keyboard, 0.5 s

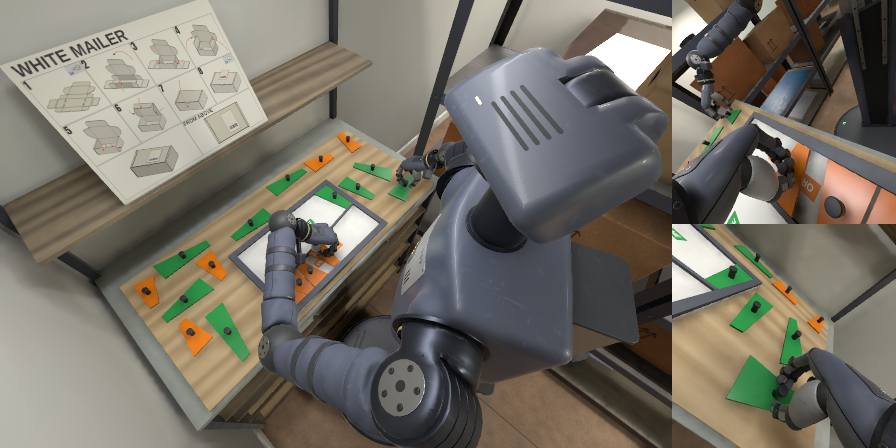R 280 854 774, 0 100 0, -79 0 62, 23, tips 15 28 124, 24 67 125, 6 65 125, -10 40 66, -22 39 59. L -21 843 461, 3 100 0, -95 3 -30, 6, tips 15 -35 124, 23 -55 125, 6 -57 125, -10 -43 56, -22 -41 51. Base. Camera 889, 1 83 56, 100 -1 0

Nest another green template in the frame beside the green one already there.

R> f3 x15 thumb 0 6 0 index 0 -6 0 middle 0 -6 0 L> a18 f4 s22 x6
